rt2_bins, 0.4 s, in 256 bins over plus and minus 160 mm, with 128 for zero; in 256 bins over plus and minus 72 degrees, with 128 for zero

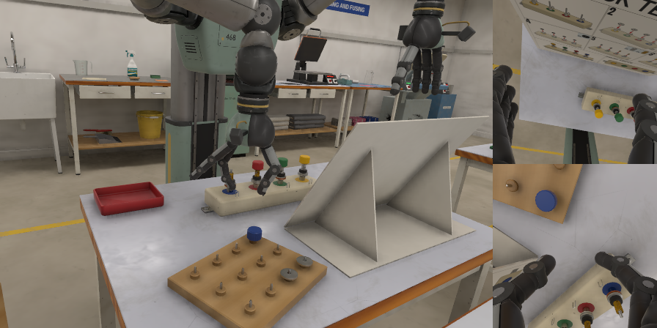R 503 -280 108, 0 0 -100, -81 -58 0, 43, tips 0 -31 145, 23 104 128, 0 30 147, -23 104 128. L 620 94 312, 0 0 -100, 0 -100 0, 126, tips 0 76 145, 23 -74 147, 0 -74 147, -23 -74 147. Base. Camera 982 -713 357, -71 63 -30, 65 76 7

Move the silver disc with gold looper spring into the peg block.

0 110 137 133 129 128 98 168 128 128 128 128 128 128 128 128 128 128 128 128 128 128 128 128 128 128 0 128 128 128 128 128 128 128 128 128 128 128 128 128 128 128
